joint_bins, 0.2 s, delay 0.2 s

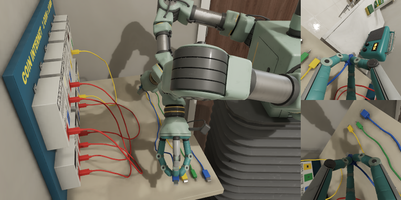R joints 106 16 -127 114 113 -120 19, 498 -214 917, 36 -63 -69, -34 60 -72, 8, tips 0 -5 144, 14 5 145, -15 7 146. L joints 115 20 -132 123 138 -120 43, 389 273 954, -1 72 -70, -1 70 72, 9, tips 0 6 144, 14 -6 146, -14 -6 145. Torso joints 340. Base. Camera 450 704 1504, 1 -81 -58, -100 -2 0

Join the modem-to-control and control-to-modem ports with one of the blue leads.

128 128 134 141 115 125 118 0 128 128 128 128 128 128 128 128 128 135 127 138 138 127 119 121 0 128 128 128 128 128 128 128 128 128 128 128 128 128
